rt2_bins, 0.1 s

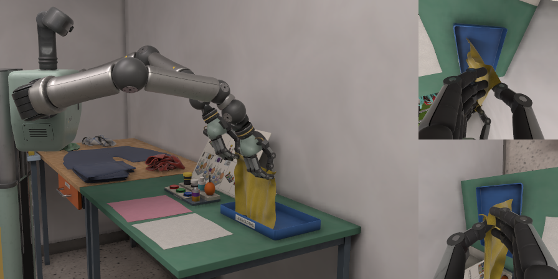R 809 -239 203, 51 12 -85, -74 -44 -50, 0, tips 0 -2 140, 23 11 147, 0 14 149, -23 11 146. L 717 -73 228, 54 -9 -84, 75 50 43, 0, tips 0 10 145, 23 -11 146, 0 -7 142, -23 -11 146. Base. Camera 546 -1745 566, 5 98 -17, 100 -5 0

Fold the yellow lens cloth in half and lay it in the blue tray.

0 134 131 124 128 126 128 255 128 128 128 128 128 128 128 128 128 128 128 128 134 131 124 127 128 128 255 128 128 128 128 128 128 128 128 128 128 128 128 128 128 128
